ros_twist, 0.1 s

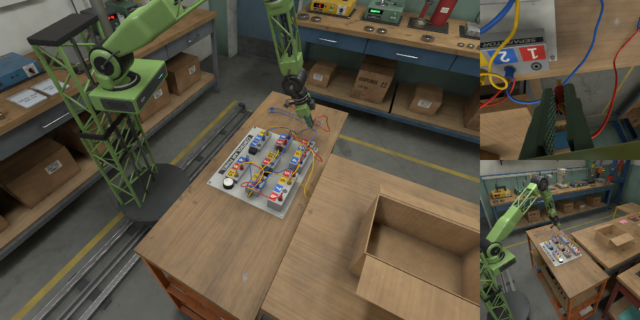R 936 15 134, 45 -2 -89, 14 99 4, 13. Base. Camera 768 -945 883, -12 67 -73, 99 17 0

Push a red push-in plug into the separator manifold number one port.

twist: {linear: {x: 0.030, y: -0.095, z: -0.126}, angular: {x: -0.14, y: -0.27, z: 0.02}}
gripper: {position: 0.000}
cmd_vel: {linear: {x: 0.000, y: 0.000}, angular: {z: 0.00}}
